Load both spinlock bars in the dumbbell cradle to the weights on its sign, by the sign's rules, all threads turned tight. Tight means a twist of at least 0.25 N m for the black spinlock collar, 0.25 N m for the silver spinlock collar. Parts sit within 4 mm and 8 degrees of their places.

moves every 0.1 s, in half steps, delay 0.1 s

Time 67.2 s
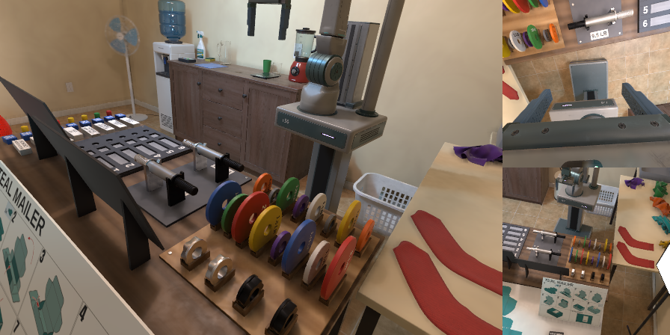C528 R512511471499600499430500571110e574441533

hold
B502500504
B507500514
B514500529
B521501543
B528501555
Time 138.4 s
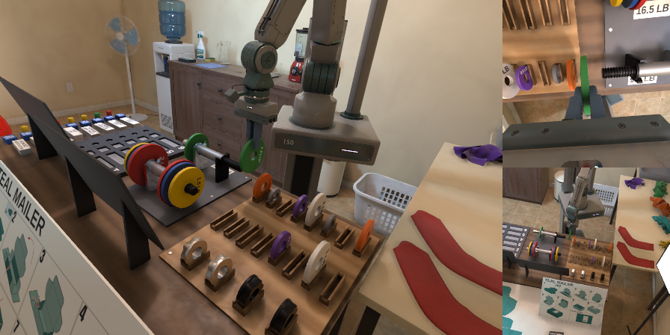C528 R506581433500600500423500563010e546448461

R495552505
R500526502
hold
hold
hold
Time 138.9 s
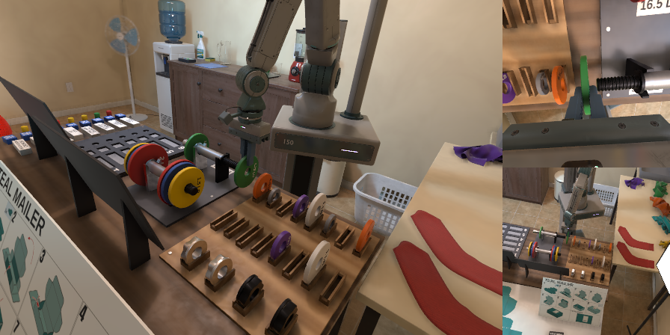C528 R504593435500600500423499563010e537454452

R494496508
R485496516
R480496519
R479498517
R472498523
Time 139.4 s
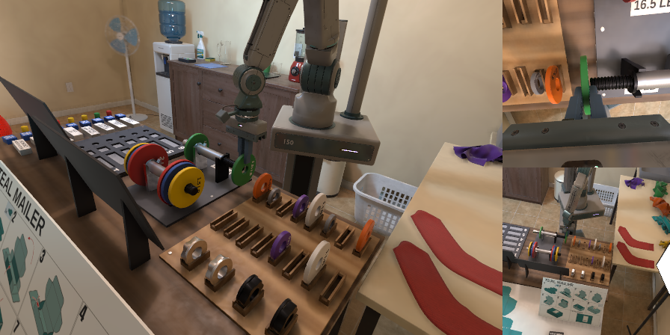C528 R501592437500600500423500563010e536454453

R464496531
R457496536
R457496536
R466496530
R476498522e486504503
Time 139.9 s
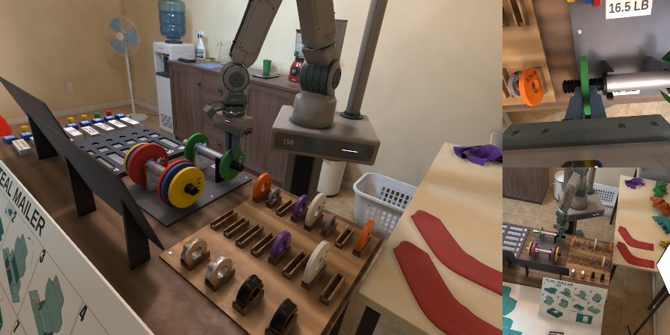C528 R491592445500600500423499563010e529455457

R488498511e496504499
R497496503e500502500
hold
hold
R500500500500500500510
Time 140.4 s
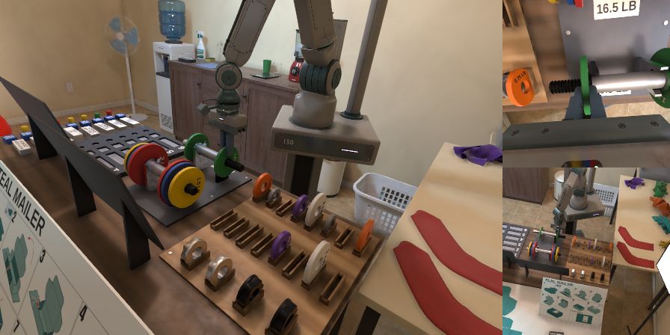C528 R488592448500600500423499563010e527455457

R500500500500500500506
hold
R502500500
R502496500
R500474500
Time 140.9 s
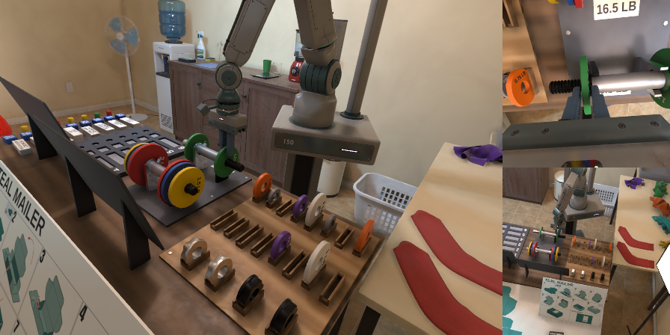C528 R488592448500600500423499563016e527455457

R502452500
R516448490
R532458476500500500508
R553472455
R574484440
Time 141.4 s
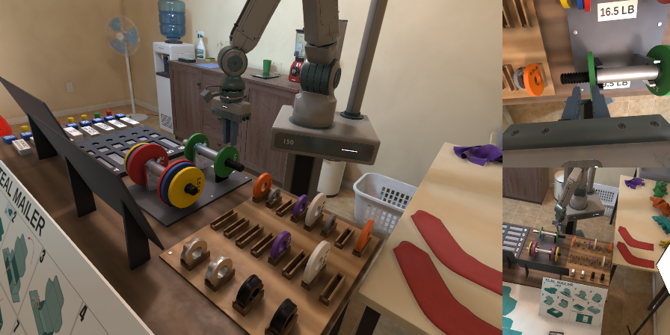C528 R491582446499600500422500563024e537450462

R585494433
R585502431
R585506431
R585508431
R585510431
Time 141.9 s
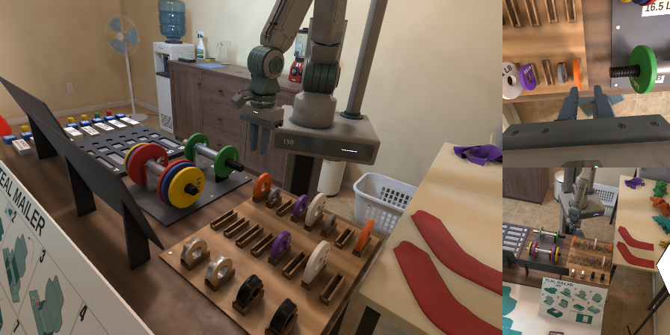C528 R513581428499600500422499563024e550448460

R585512431
R585512431e545516465
R585516433502500498500
R583522434
R574530440500500500500
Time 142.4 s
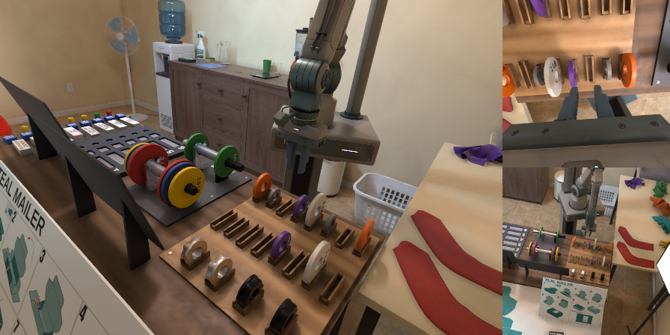C528 R537584410500600501423500563024e561452451

R554536457
R531536474
R510522490
hold
R500500502
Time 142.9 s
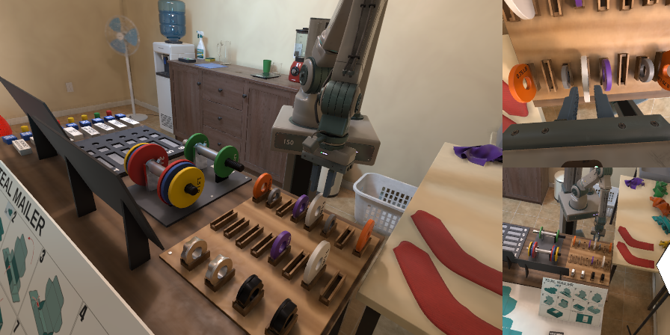C528 R550593400500600501423499563024e568458441

R500500500
R500502500
R498516500
R498530500
R500530500
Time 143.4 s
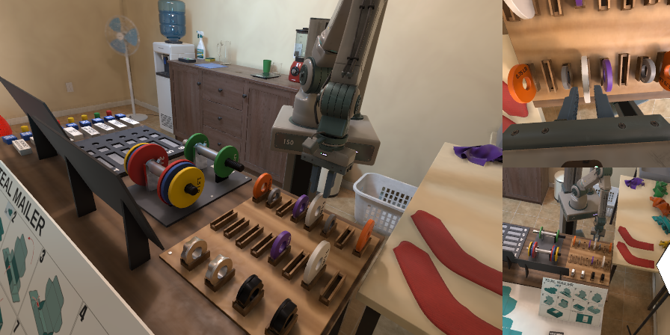C528 R550594400500600500423500563024e567459439

R502520500
R500508502
hold
R500500500
R500500500500500500476
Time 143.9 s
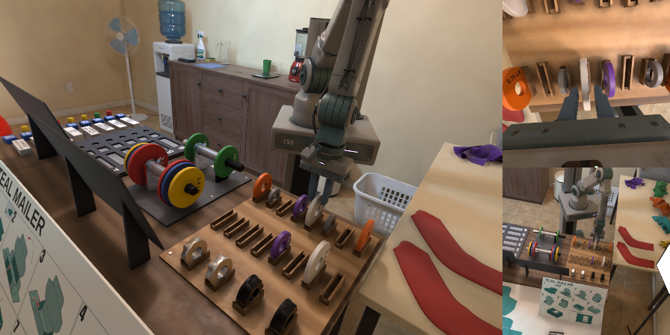C528 R550599400500600501423499563024e566461436

hold
hold
hold
R500496500
R498472500
R496444501
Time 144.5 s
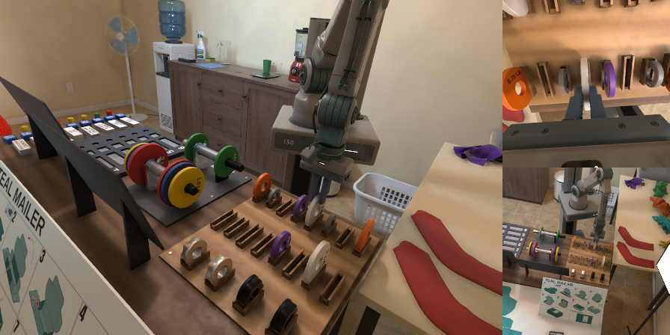C528 R550599400500600501423500563010e566461436

R483420508
R464408514
R439420522
R419442531
R406462536
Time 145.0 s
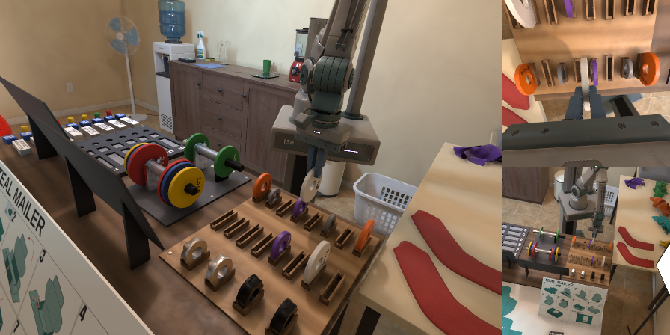C528 R542579403500600500422500563010e565451452

R404474536
R402478537
R402478537
R402478537
R402480537
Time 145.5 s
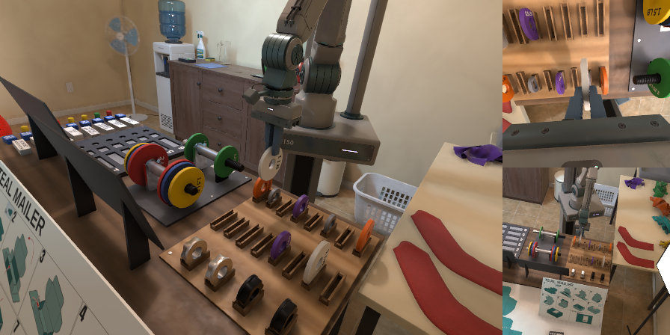C528 R516572412500600501422500563010e554449458

R402480537498500500500
R402478537
R402478539
R402478537e462512488
R402478537e460516485
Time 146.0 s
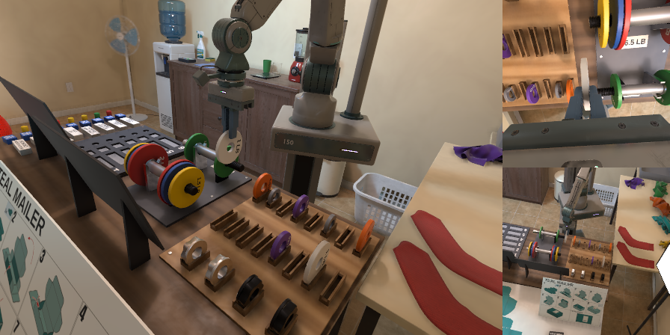C528 R489567422500600500423500563010e544450458

R402478537
R402480539
R402480537
R402478537
R402478537
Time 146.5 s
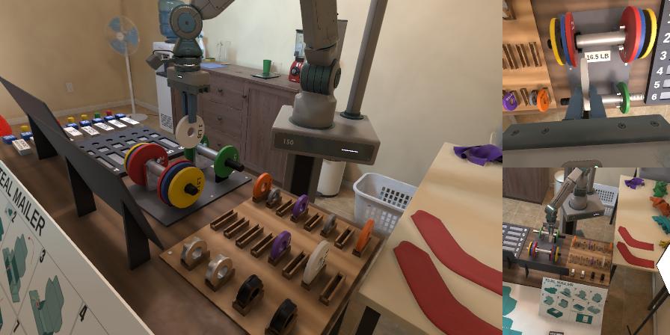C528 R461562432500600500422500563010e531455455

R402478537
R404480536
R404482536
R406490536
R415518534
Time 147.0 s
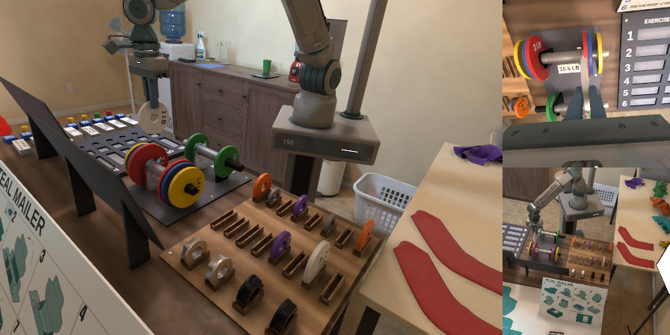C528 R434557441500600500422500563010e514463454

R430548526
R451576517
R468592511
R481600506e460554487
R491600504e466552485
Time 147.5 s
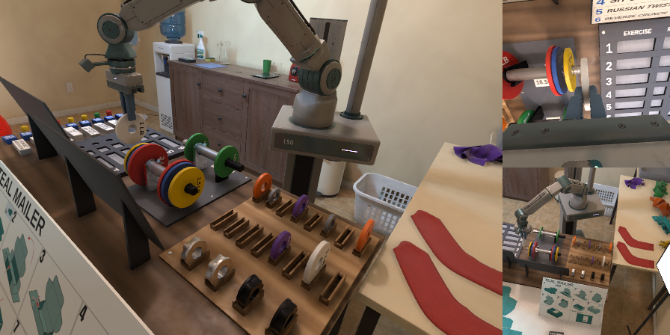C528 R417572448500600501423500563010e497477454

R498582502e473540490
R500558502e480528494
R502528500
R502508500
hold
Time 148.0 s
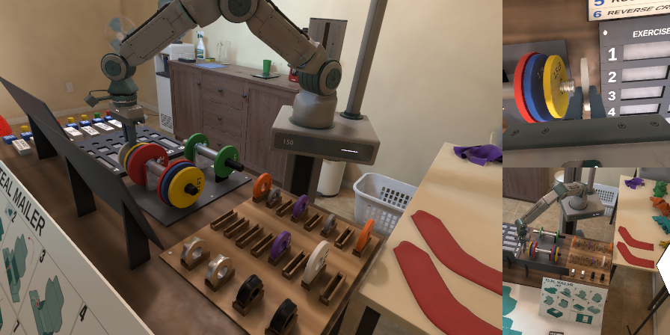C528 R415592448500600501423499563010e491487452

hold
R511496493
R520496487
R523496483
R521496485
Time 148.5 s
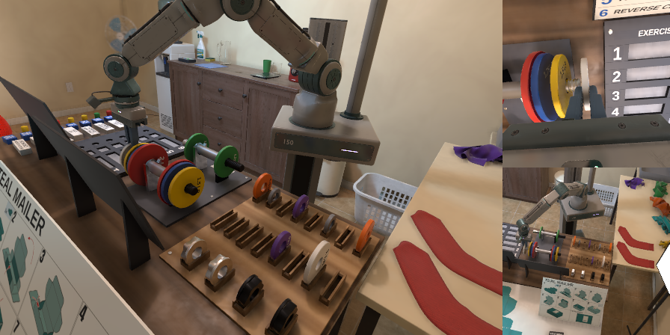C528 R418592447500600501423499563010e492486451

R521496483
R521496483
R515496486
R512498489
R509498494
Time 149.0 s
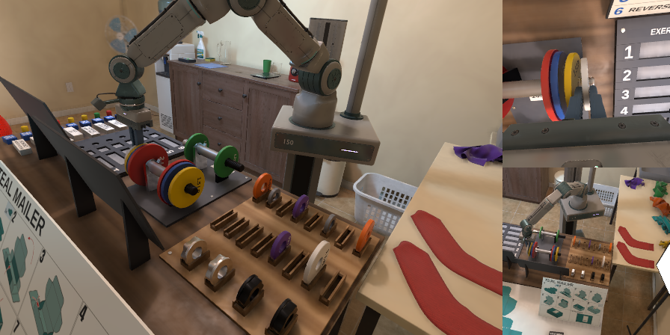C528 R423592443500600501423499563010e495484449

hold
hold
hold
hold
hold
R500498500500500498510
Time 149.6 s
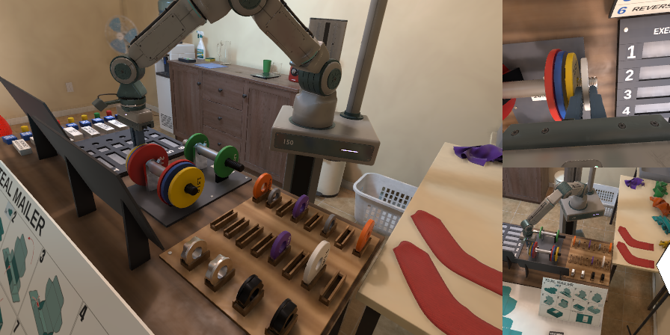C528 R423592442500600501423499563010e496483448

R500498500500500500506
hold
R500500500
R498488502
R500464502
